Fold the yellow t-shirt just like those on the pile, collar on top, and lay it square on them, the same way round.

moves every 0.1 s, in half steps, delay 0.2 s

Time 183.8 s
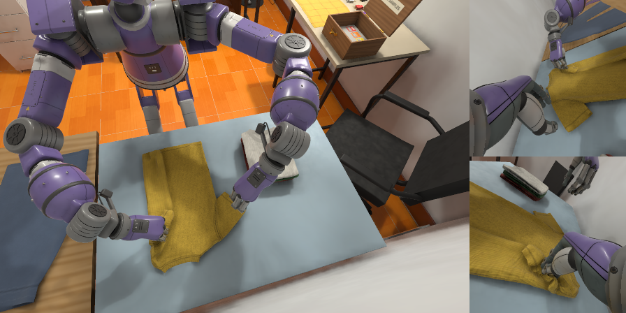C562 R446681285500600500600500504000t515544625i522552626m504546625r487547622e371628334 L512651304500600500574501568040t515481624i521426626m503426625r487425622e544602391

R503506503500500503500
R506502503
R508500503500502503500
R510500502500502503500e506488494
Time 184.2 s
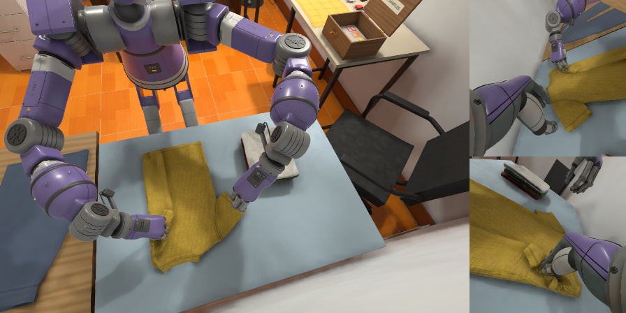C562 R446683286499600500600501504000t515544625i522552626m504546625r487547622e371628334 L512651304500600500574500568040t515481624i521426626m503426625r487425622e544602391

R514500503500500503500e511490494
R517500503500502503500
R518500504
R520500503500502503500
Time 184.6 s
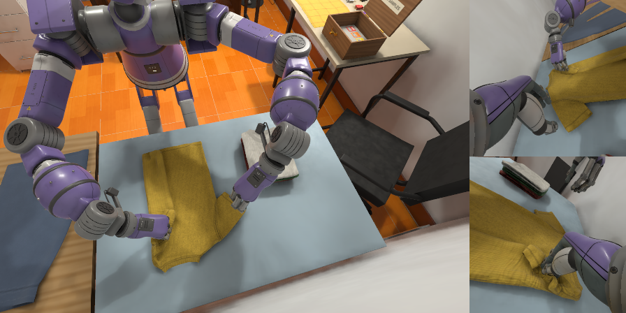C562 R449683287497600500600503502000t515544625i522552626m504546625r487547622e373627333 L512651304500600500574500568040t515481624i521426626m503426625r487425622e544602391

R523500506
R525500506500500503500
R527500505500502503500
R528500506500502503500
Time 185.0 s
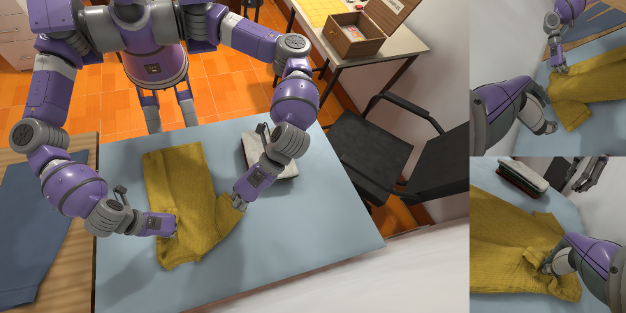C562 R454683288495600500600505502000t515544625i522552626m504546625r487547622e377626333 L512651304500600500574500568040t515481624i521426626m503426625r487425622e544602391

R524500504
R517500503
R510500502
hold
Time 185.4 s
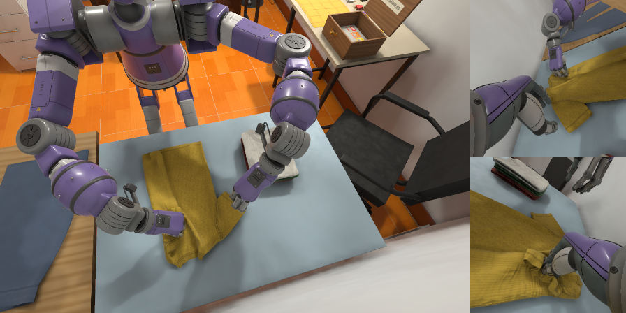C562 R459683289493600500600507501000t515544625i522552626m504546625r487547622e381626332 L512651304500600500574500568040t515481624i521426626m503426625r487425622e544602391

hold
hold
R496500499
R492500497
R486500497
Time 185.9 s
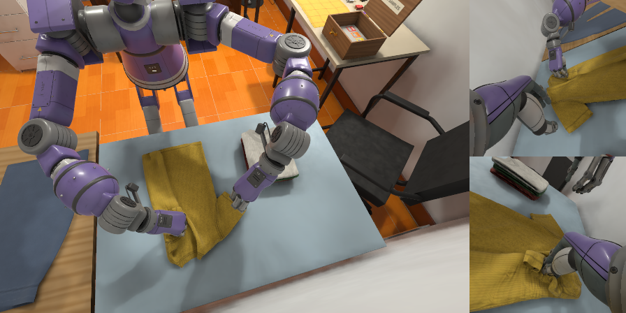C562 R459683289494600500600506501000t515544625i522552626m504546625r487547622e382626332 L512651304500600500574501568040t515481624i521426626m503426625r487425622e544602391

R480502497500498497500
R479502496
R479500496500498497500
R480500497500498497500
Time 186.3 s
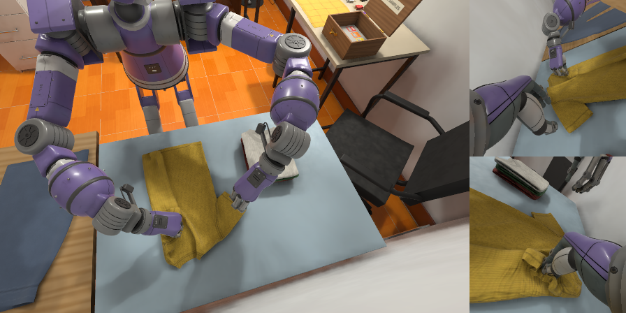C562 R455683288495600500600505502000t515544625i522552626m504546625r487547622e378627333 L512651304500600500574501568040t515481624i521426626m503426625r487425622e544602391

R480500497501498496500
R482500496
R477500494500498497500
R479502496500498497500
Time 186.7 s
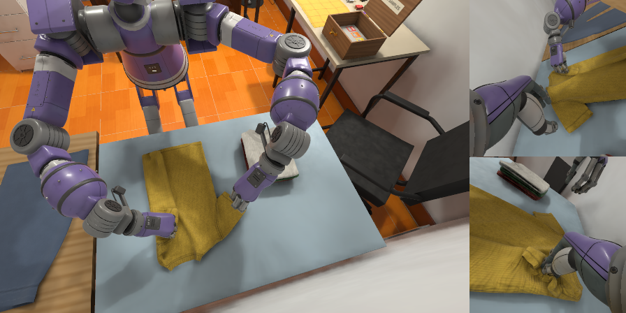C562 R451682287497600500600503503000t515544625i522552626m504546625r487547622e375627333 L512651304500600500574501568040t515481624i521426626m503426625r487425622e544602391

R480502497500498497500
R484500496500500497500
R489500497
hold
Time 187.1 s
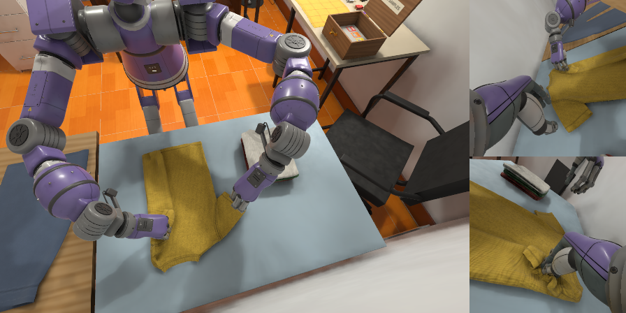C562 R447683286500600500600500504000t515544625i522552626m504546625r487547622e372628334 L512651304500600500574501568040t515481624i521426626m503426625r487425622e544602391

hold
hold
R500496500
R500490500
R501484501
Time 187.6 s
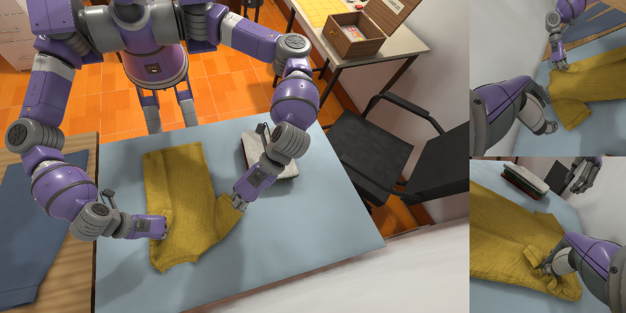C562 R447682286500600500600500504000t515544625i522552626m504546625r487547622e371628334 L512651304500600500574500568040t515481624i521426626m503426625r487425622e544602391

R503480500e496484496
R503476500
R503476500
R503482503
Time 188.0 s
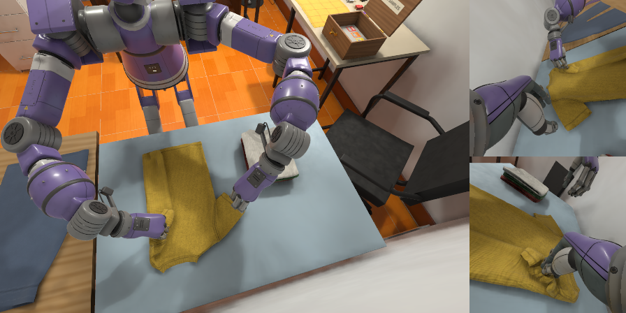C562 R447678286500600500600500504000t515544625i522552626m504546625r487547622e370625333 L512651304500600500574500568040t515481624i521426626m503426625r487425622e544602391

R503488500
R501494499
Rt500501499i499499499m500504500r500504500
Rt500499499
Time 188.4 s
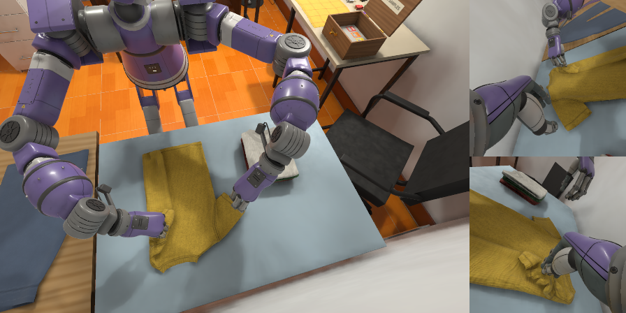C562 R447675286500600500600500504000t515544625i522552626m504546625r487547622e370624333 L512651304500600500574501568040t515481624i521426626m504426625r487425622e544602391

hold
Rt500502499
Rt501505499i500499500
hold
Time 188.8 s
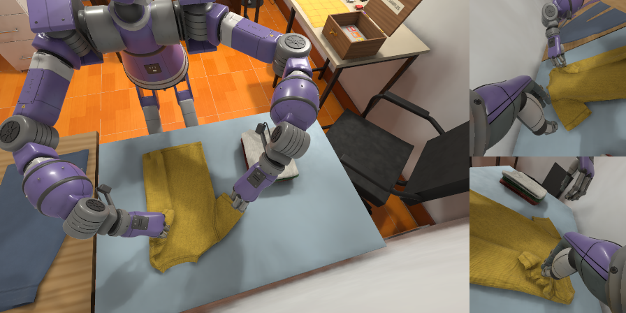C562 R447675286500600500600500504000t514540625i521549625m504550625r487551622e370624333 L512651304500600500574501568040t515481624i521426626m503426625r487425622e544602391

Ri501500500
Rt501504499
hold
Rt501503499i499500500
Rt500502499
Rt501503499
R497500503500502497500t501502499i500500499m500501500r500501500
R496500507500504494500t501501499i500501500
